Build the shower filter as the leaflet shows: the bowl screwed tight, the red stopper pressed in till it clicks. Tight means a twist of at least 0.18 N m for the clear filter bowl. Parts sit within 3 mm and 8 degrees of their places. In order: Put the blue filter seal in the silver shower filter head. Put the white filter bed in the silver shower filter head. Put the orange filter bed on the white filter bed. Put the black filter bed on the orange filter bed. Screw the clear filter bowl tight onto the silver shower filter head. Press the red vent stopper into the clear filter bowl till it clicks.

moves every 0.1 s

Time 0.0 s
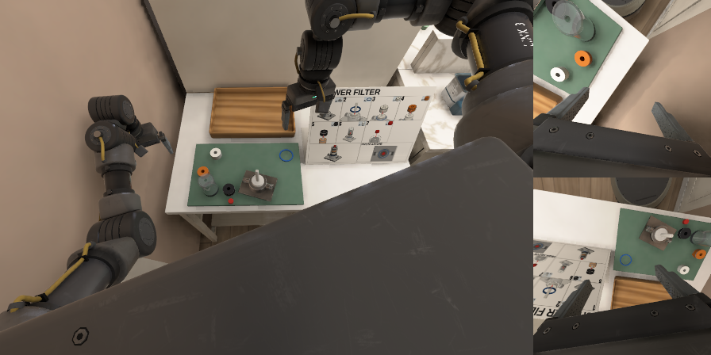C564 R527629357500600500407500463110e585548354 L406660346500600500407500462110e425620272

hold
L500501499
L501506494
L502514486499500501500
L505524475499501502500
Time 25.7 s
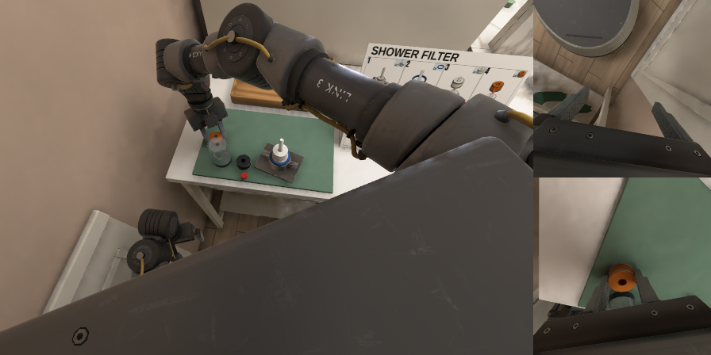C564 R459654358511598482585500552042e496558333 L430696282497600495403496478110e439641208

R501469500
R504453499500499501500
R509447496499497500500
R516445494499495500500
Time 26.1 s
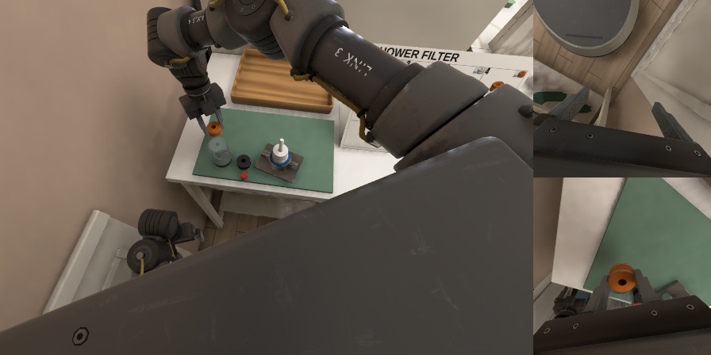C564 R460638358511598483584500554042e502544339 L430696282497600495403496478110e439641208

R522449490499492500500
R531455487500489500500
R540463484500487499500
R547474481499485499500
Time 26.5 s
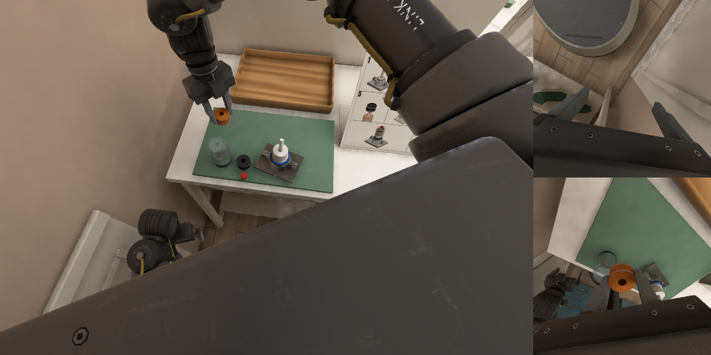C564 R472620353513598485576500565042e517527346 L430696282497600495403496478110e439641208

R551482479499483499500
R553490478499482500500
R553494478499482500500
R554497477499482499500
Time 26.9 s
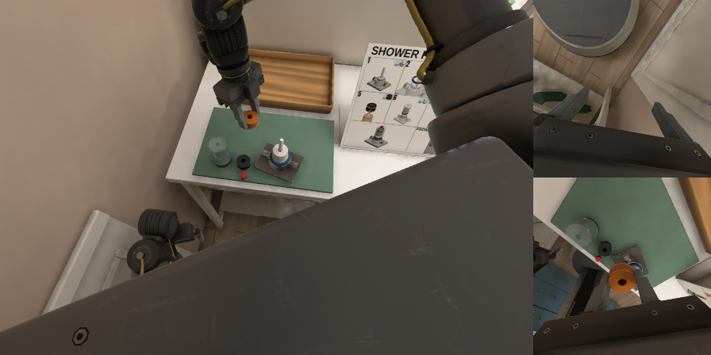C564 R492615345516598489558500581042e536519351 L430696282497600495403496478110e439641208

R552498478499483499500
R542505482499486499500e529496504
R529511488499490500500e518501503
R515510494e508504502
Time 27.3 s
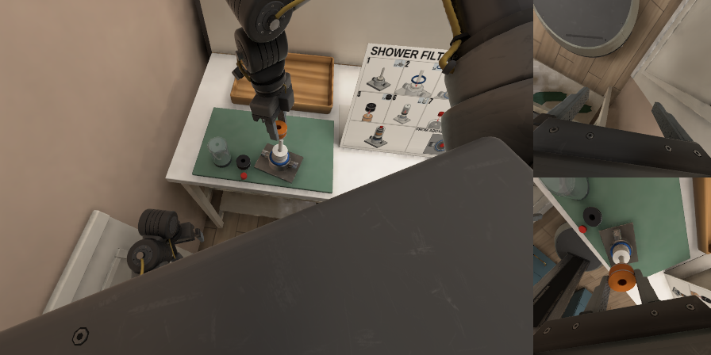C564 R509616338518598492541500591042e548517352 L430696282497600495403496478110e439641208

R506504498500498499500
hold
hold
R500500499
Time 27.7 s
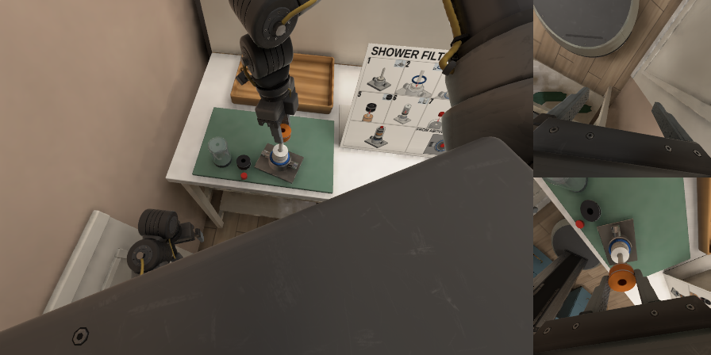C564 R511617337519598492539500592042e549518353 L430696282497600495403496478110e439641208

hold
R500501500
R500507500
R500514500
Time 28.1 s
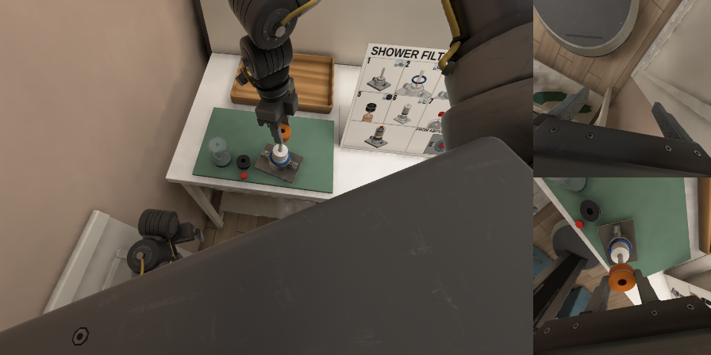C564 R511618337519598492539500592042e548518353 L430696282497600495403496478110e439641208

R501516499
R500515500
R500522500
R500529500
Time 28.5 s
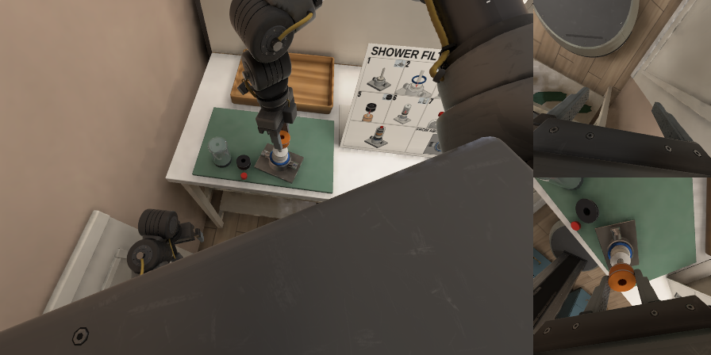C564 R511626337519598492539500592042e547524354 L430696282497600495403496478110e439641208

R500527499
R500518500
R500509500
hold
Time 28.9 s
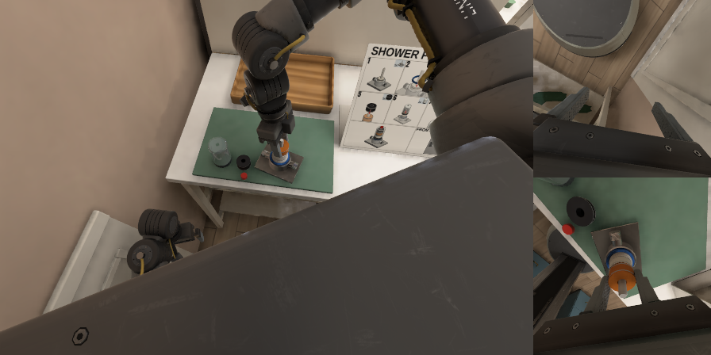C564 R511634337519598492539500592042e545531355 L430696282497600495403496478110e439641208

hold
hold
hold
R500501500500500500516
hold
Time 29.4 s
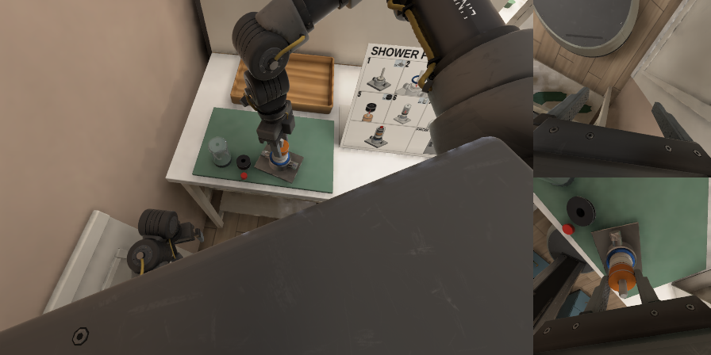C564 R511634337519598492539500592042e545531355 L430696282497600495403496478110e439641208

hold
R500500500
R500491500
R499477500500501501500
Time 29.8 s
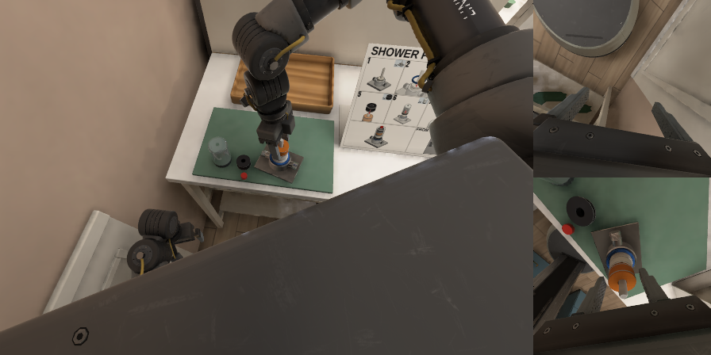C564 R511633337519598492539500592058e546531355 L430696282497600495403496478110e439641208

R488472499501504503500
R471479498502509505500e492485496
R457494498504514507506e479498496
R450509500505516508500e475510498
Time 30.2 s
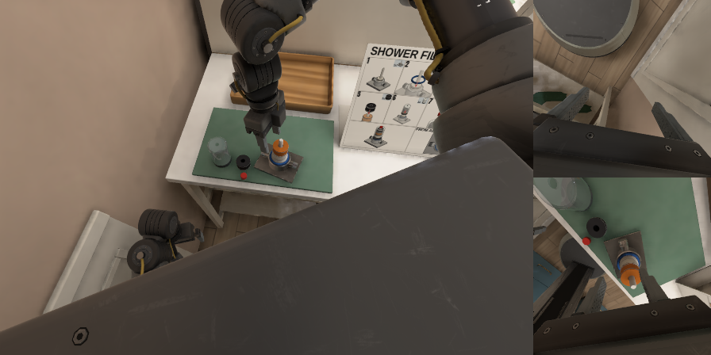C564 R500625337512599493550500587058e543525354 L430696282497600495403496478110e439641208

R452523499505516509500e474522499
R458534500505514508500
R470539499504510506500
R483537500503505503500
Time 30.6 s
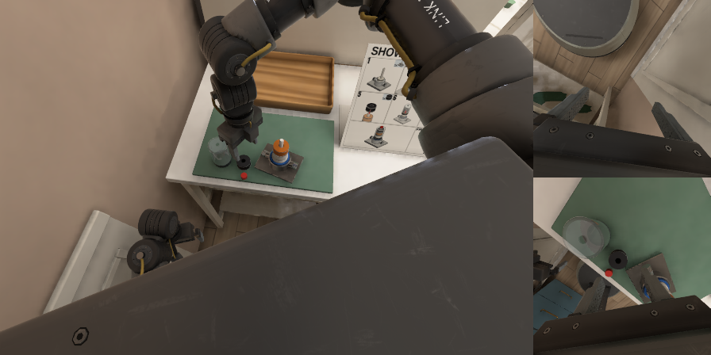C564 R484637337502600498565500576064e533536353 L430696282497600495403496478110e439641208

R493527500502502502500
R499513500501501501500
hold
hold
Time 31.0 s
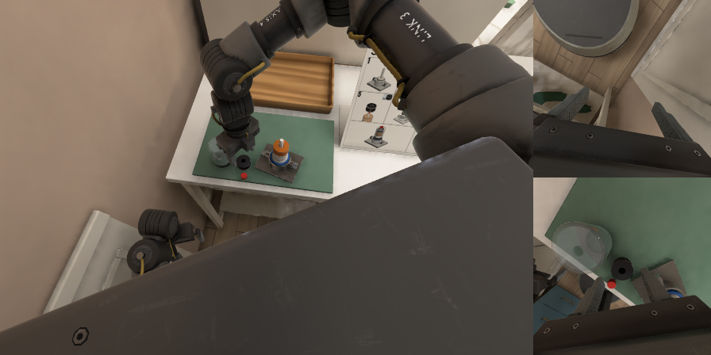C564 R482644337500600500567500574064e531542353 L430696282497600495403496478110e439641208

R500500500
R499502500
R499510500
R499518500
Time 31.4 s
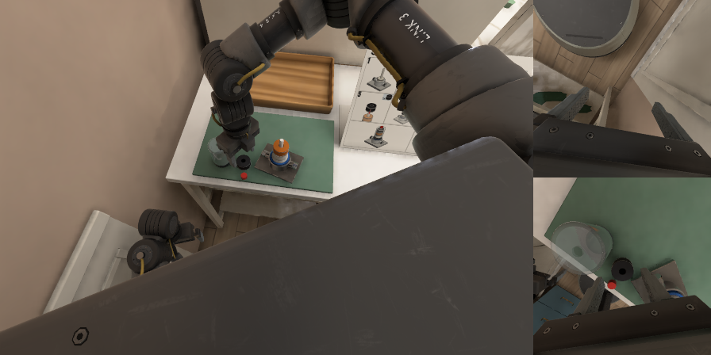C564 R482646337500600500567500574064e530543353 L430696282497600495403496478110e439641208

R500521500
R500518500
R500513500
R500509500
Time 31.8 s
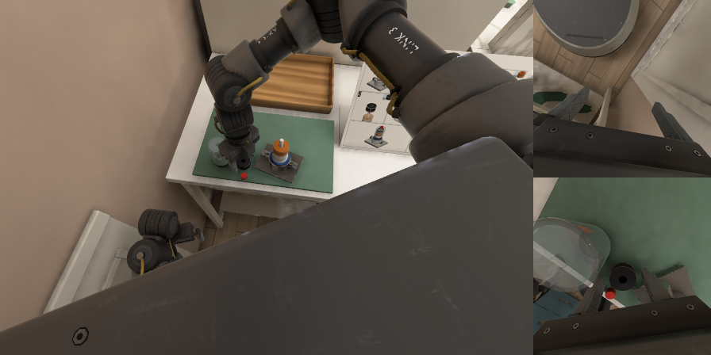C564 R482653336500600500567500574064e529549353 L430696282497600495403496478110e439641208

hold
R500502500
hold
R500500500500500500469
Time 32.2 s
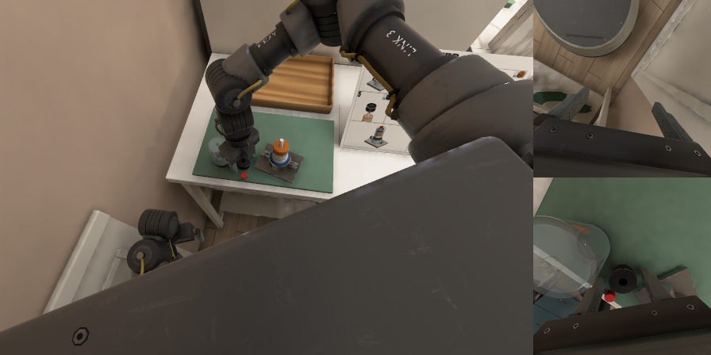C564 R482654337500600500567500574064e529550353 L430696282497600495403496478110e439641208

hold
hold
hold
hold
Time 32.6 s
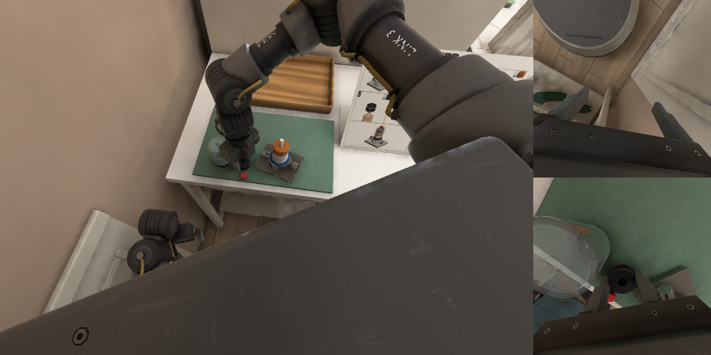C564 R482654337500600500567500574043e529550353 L430696282497600495403496478110e439641208

hold
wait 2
R501486500
R502471500500499500500
R505457500500496500500e509462502
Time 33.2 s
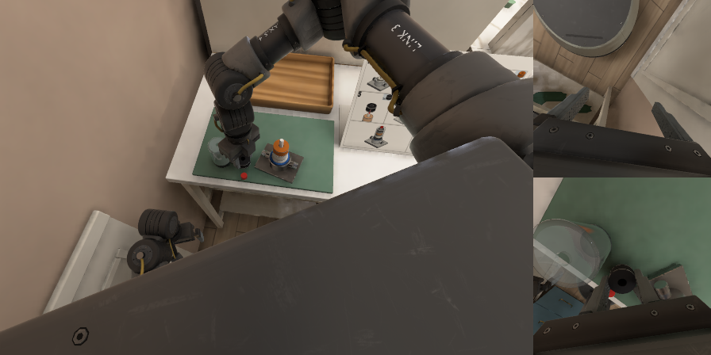C564 R482649337500600500567500575042e530546353 L430696282497600495403496478110e439641208

R509451499500492500500
R515451500500488500500
R520457501500484499500
R523466501499482499500
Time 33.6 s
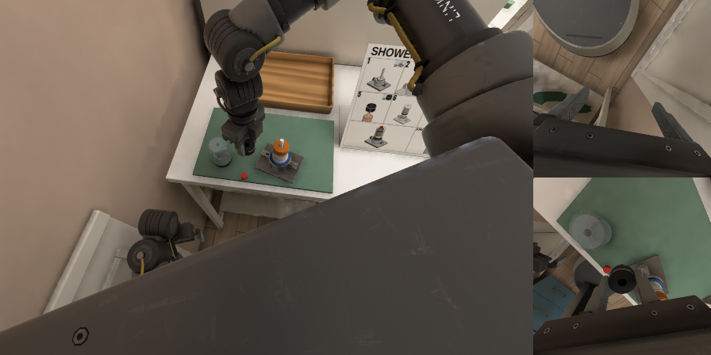C564 R488630337499600501554500584042e538530354 L430696282497600495403496478110e439641208

R523474501499482499500
R523481500500482500500
R523484500500481500500
R523486501500481500500
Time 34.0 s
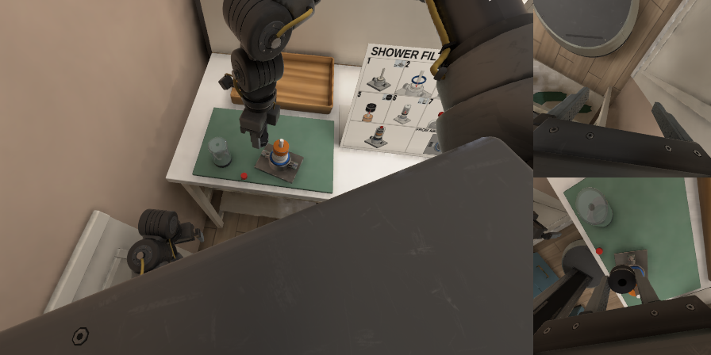C564 R497621337500600500531500595042e548522354 L430696282497600495403496478110e439641208

R523487501500481500500
R523489501500482500500
R523490501500482499500
R519497500500485499500e516493498
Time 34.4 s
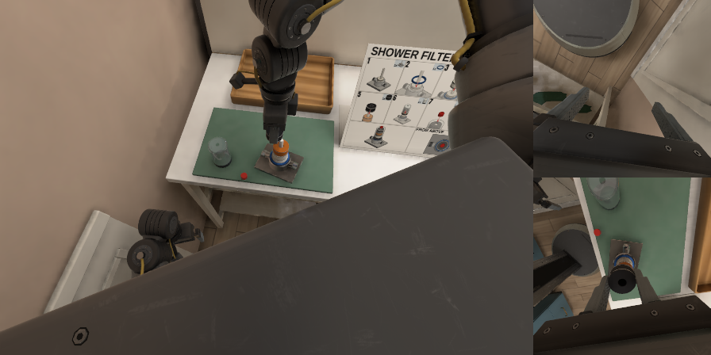C564 R506617337500600500505500600042e557518353 L430696282497600495403496478110e439641208

R514503500500489500500
R507505500
hold
R500501500500500499500
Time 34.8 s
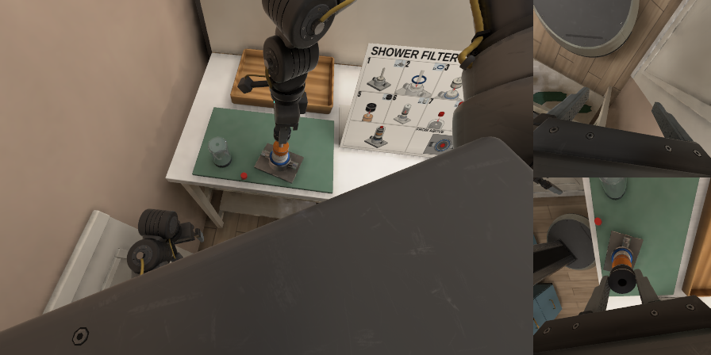C564 R510618337499600500495500600042e561518353 L430696282497600495403496478110e439641208

hold
hold
R500506500
R500512500
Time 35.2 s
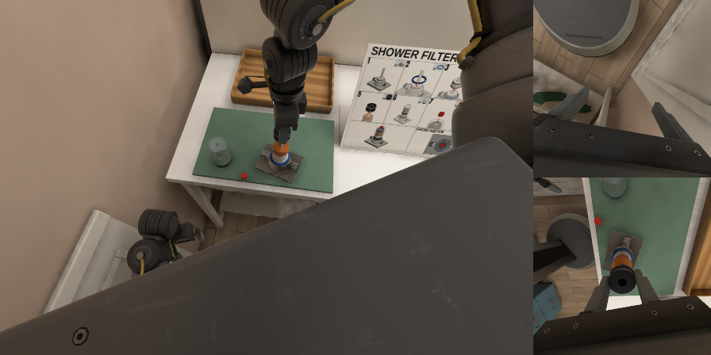C564 R510618338500600500495500600042e560518353 L430696282497600495403496478110e439641208

R500514500
R500511500
R500512499
R500514499
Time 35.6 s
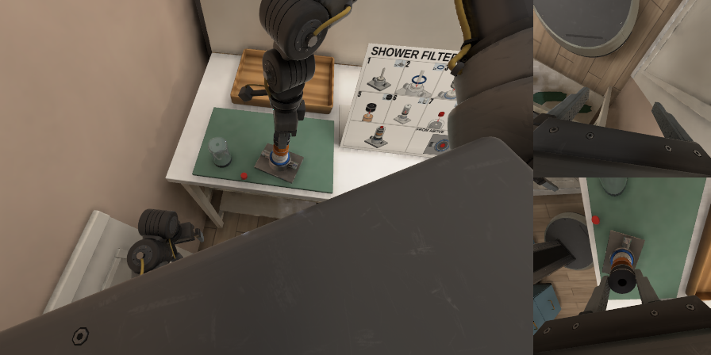C564 R510624337500600500495500600042e559523354 L430696282497600495403496478110e439641208

R500514500
R500511500
R500506500
hold
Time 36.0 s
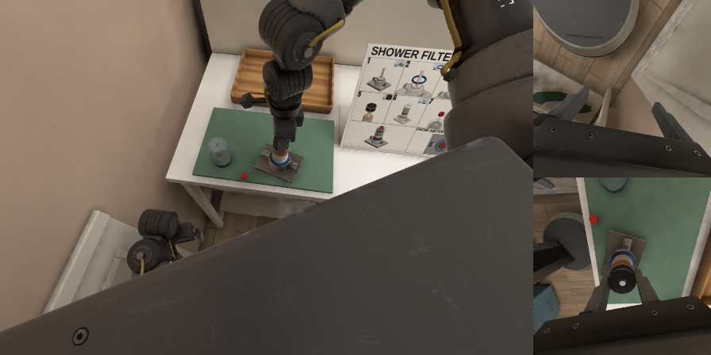C564 R510628337500600500495500600042e558526355 L430696282497600495403496478110e439641208

R500501500
hold
hold
R500501500500500500516
hold
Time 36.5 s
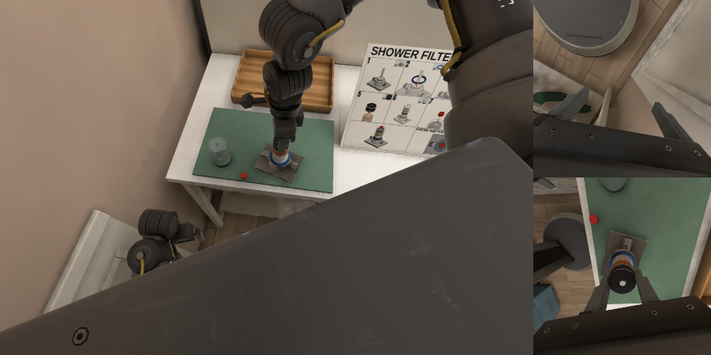C564 R510628337500600500495500600045e558526355 L430696282497600495403496478110e439641208

hold
hold
R499491500500499500500
R497477500
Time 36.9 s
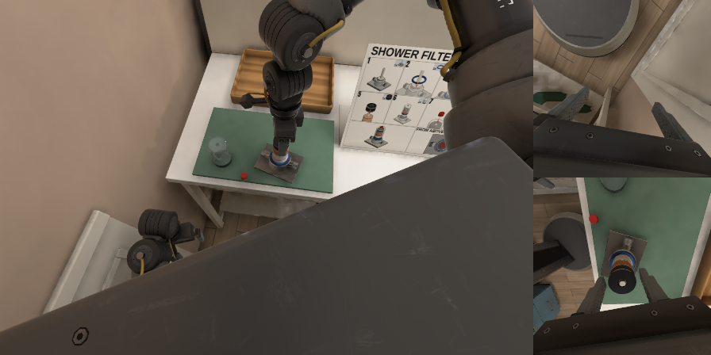C564 R510628337500600500494500600058e558526355 L430696282497600495403496478110e439641208

R488473501500494500500
R474482501500487500500
R464494502500482500522e467493496
R459501503500480500500e462498496
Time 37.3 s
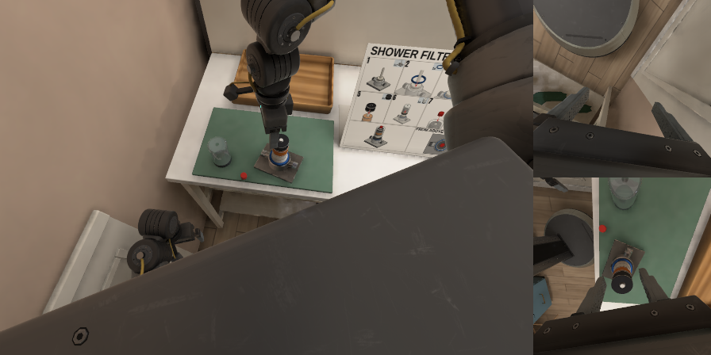C564 R501620338500600500479500598058e551520354 L430696282497600495403496478110e439641208

R460504504500480500500e464501496
R461505503500480500500e464504495
R461505503500480501500e464504493
R460504502500481501500
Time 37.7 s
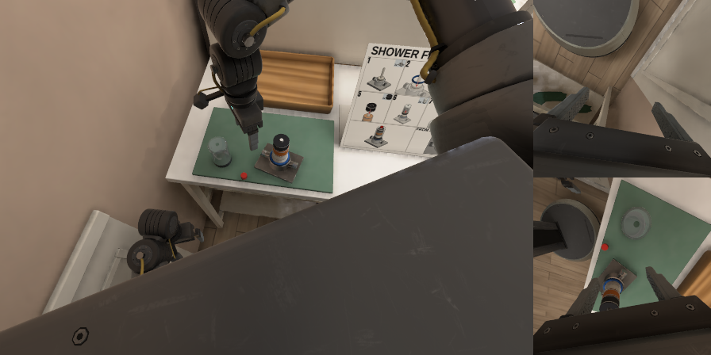C564 R485622339500600500453500588080e536521351 L430695282497600495403496478110e439641208

R460505502500481500500
R460506503500480500500
R465509503500482500500
R473513502500487501500
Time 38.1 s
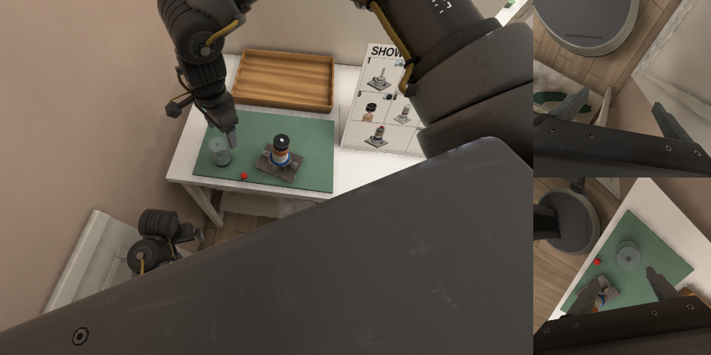C564 R469624341501600500431501572080e522523347 L430696282497600495403496478110e439641208

R483514501500492501500
hold
R499502501501499500500
hold
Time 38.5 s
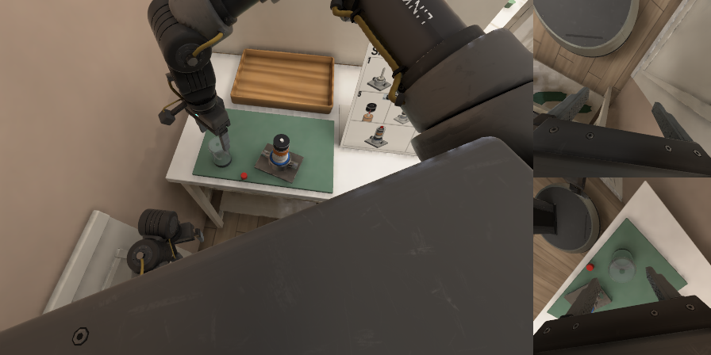C564 R465628341500600500426500567080e517526346 L430696282497600495403496478110e439641208

hold
R500510499
R500520499
R500529499
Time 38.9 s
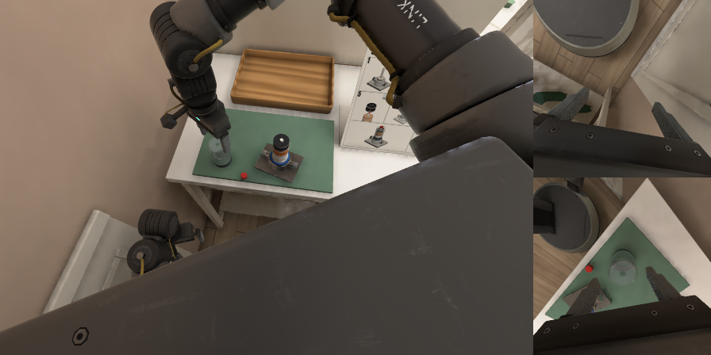C564 R465632341500600500426500567080e516529346 L430696282497600495403496478110e439641208

R499530501
R500527500
R500521500
R500514500
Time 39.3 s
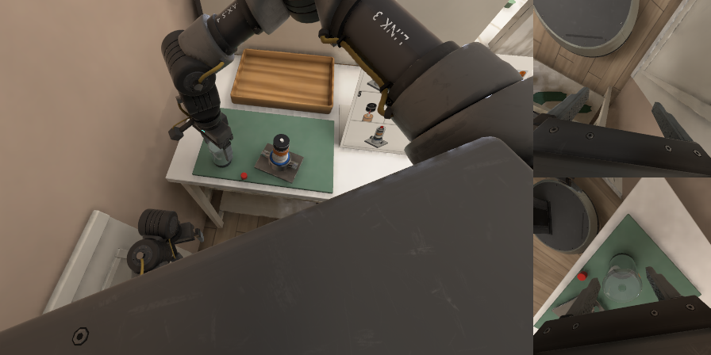C564 R465643341500600500426500567080e514537346 L430696282497600495403496478110e439641208

R500509499
R500505500
R500502500
hold
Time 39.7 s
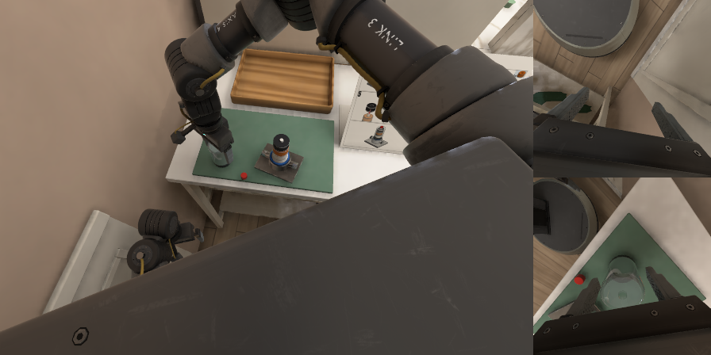C564 R464645341500600500426500567080e514539346 L430696282497600495403496478110e439641208

R500499500500500500468
hold
R500500500
hold
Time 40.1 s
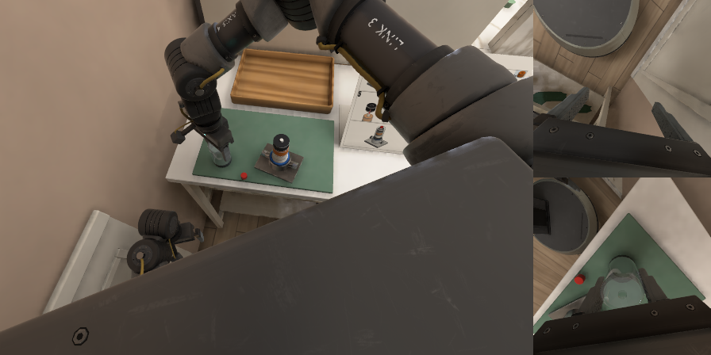C564 R464645341500600500426500567057e514539346 L430696282497600495403496478110e439641208

hold
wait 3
R501486500
R503471500500499500500
R508456499500496500500
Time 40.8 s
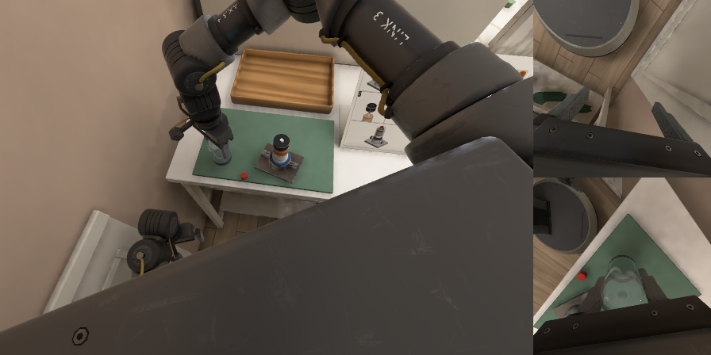C564 R465640341500600500425500567056e515535346 L430696282497600495403496478110e439641208

R515452498500493500500
R524452498500488500500
R531458498499485500500e532460502
R536465498499482500500
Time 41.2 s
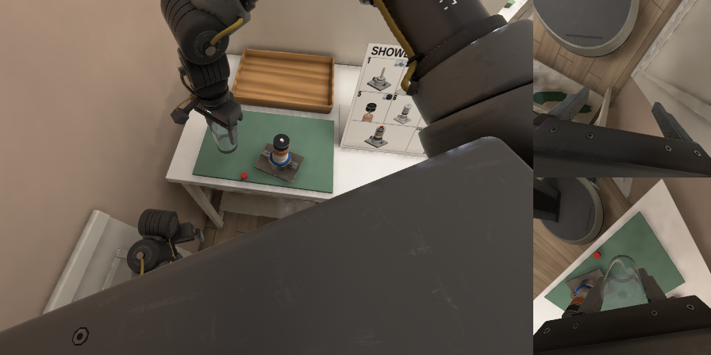C564 R474621340500600500416499555056e526519347 L430696282497600495403496478110e439641208

R538473497499482500500
R538480497500481499500
R538484497500481499500
R538486497500481499500
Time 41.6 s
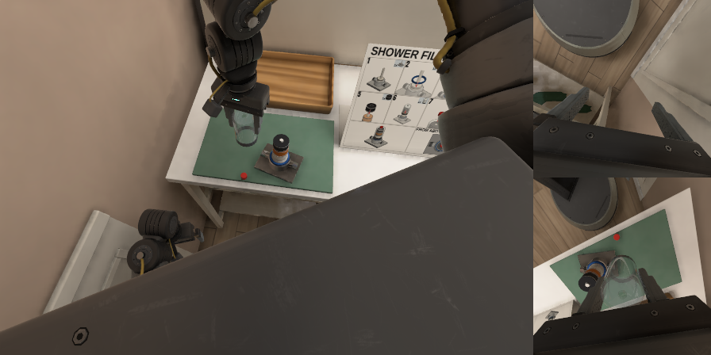C564 R489612339500600500405500531056e540509348 L430696282497600495403496478110e439641208

R539486497500481500500
R539487497500481500500
R538489497499482500500
R530497497499485499500e526494498
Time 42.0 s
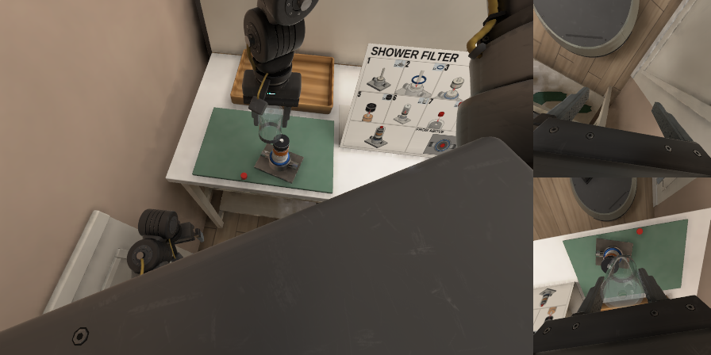C564 R504607338499600500400499505056e556505348 L430696282497600495403496478110e439641208

R521504499500489499500
R510506499
R504503500
hold
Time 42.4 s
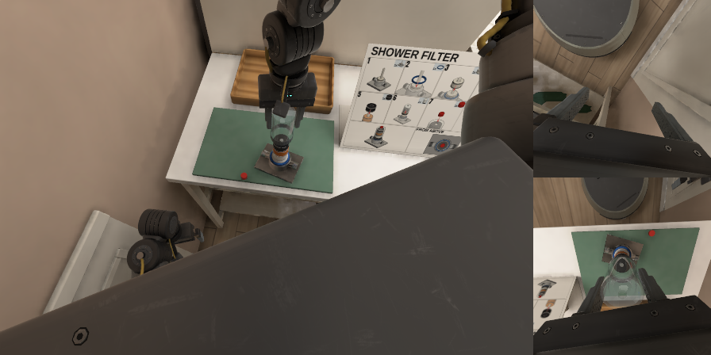C564 R510609337500600500400500495056e560505348 L430696282497600495403496478110e439641208

R500500500500500500500
hold
R500504500
R500512500
